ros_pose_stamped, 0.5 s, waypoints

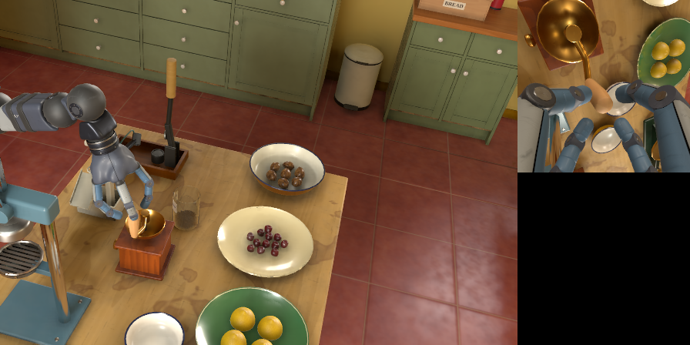R 331 -324 246, 25 -24 -94, -2 -97 24, 40, tips 0 -28 146, 28 0 147, 0 28 147, -28 0 147. Base. Camera 174 -1194 1079, 36 69 -63, 92 -37 11
pose: {position: {x: 0.3305, y: -0.3240, z: 0.2458}, orientation: {x: 0.984, y: 0.003, z: 0.125, w: 0.124}}
gripper: {position: 0.0398}
thumb: {thumb_x: 0.0000, thumb_y: -0.0280, thumb_z: 0.1464}
index: {index_x: 0.0279, index_y: 0.0000, index_z: 0.1470}
middle: {middle_x: 0.0000, middle_y: 0.0278, middle_z: 0.1470}
ring: {ring_x: -0.0279, ring_y: 0.0000, ring_z: 0.1470}
base: {forward: 0.0000, left: 0.0000, turn_left: 0.000}

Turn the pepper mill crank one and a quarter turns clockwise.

pose: {position: {x: 0.3335, y: -0.3275, z: 0.2126}, orientation: {x: 0.985, y: 0.004, z: 0.122, w: 0.120}}
gripper: {position: 0.0279}
thumb: {thumb_x: 0.0000, thumb_y: -0.0219, thumb_z: 0.1453}
index: {index_x: 0.0181, index_y: 0.0000, index_z: 0.1444}
middle: {middle_x: 0.0000, middle_y: 0.0184, middle_z: 0.1443}
ring: {ring_x: -0.0185, ring_y: 0.0000, ring_z: 0.1443}
